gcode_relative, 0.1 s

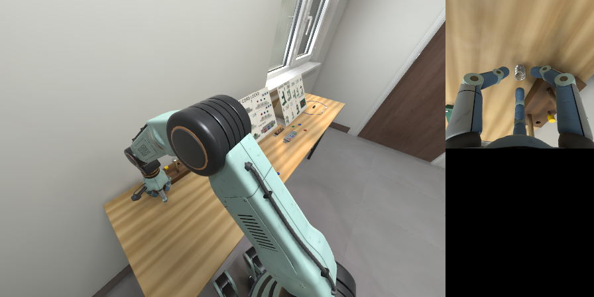R 487 176 54, 1 1 -100, 100 0 1, 43, tips 0 -29 147, 26 15 147, -25 15 147. Base. Head -35 42. Camera 52 162 640, 60 -43 -67, -58 -82 0

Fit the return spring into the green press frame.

G91 G1 X0.3 Y-0.2 Z-8.3 A0.0 B0.0 C0.0 S43.2
